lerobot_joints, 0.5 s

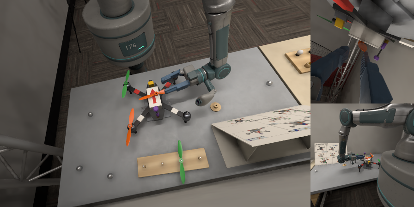R joints -29 79 86 126 -96 -21, 479 21 140, -12 -99 -5, 98 -11 -15, 36. Torso joints 338. Base. Camera 790 -118 684, -45 10 -89, 45 89 -12
{"j1.pos": -29.2, "j2.pos": 78.6, "j3.pos": 85.8, "j4.pos": 125.6, "j5.pos": -96.0, "j6.pos": -20.9, "grip.pos": 40, "t1.pos": 338.5, "forward.pos": 0.0, "left.pos": 0.0, "turn_left.pos": 0.0}

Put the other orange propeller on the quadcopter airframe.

{"j1.pos": -29.0, "j2.pos": 80.4, "j3.pos": 83.5, "j4.pos": 125.8, "j5.pos": -96.1, "j6.pos": -21.7, "grip.pos": 40, "t1.pos": 338.5, "forward.pos": 0.1, "left.pos": 0.1, "turn_left.pos": 0.0}
